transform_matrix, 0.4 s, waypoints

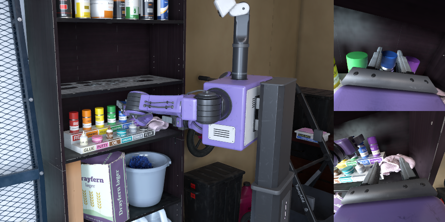R 504 -195 965, 98 -18 0, -18 -98 0, 55. L 718 -82 1038, 91 -38 16, -39 -92 0, 40. Base. Camera -499 1412 1422, 52 -83 -22, -85 -53 0
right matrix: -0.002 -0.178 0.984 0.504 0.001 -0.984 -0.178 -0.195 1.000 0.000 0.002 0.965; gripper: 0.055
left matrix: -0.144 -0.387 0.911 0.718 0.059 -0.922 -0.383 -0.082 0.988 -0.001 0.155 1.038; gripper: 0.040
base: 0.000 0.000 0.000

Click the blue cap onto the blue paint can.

right matrix: -0.002 -0.178 0.984 0.504 0.001 -0.984 -0.178 -0.194 1.000 0.000 0.002 0.965
left matrix: -0.093 -0.387 0.918 0.718 0.038 -0.922 -0.385 -0.082 0.995 -0.001 0.100 1.017; gripper: 0.028
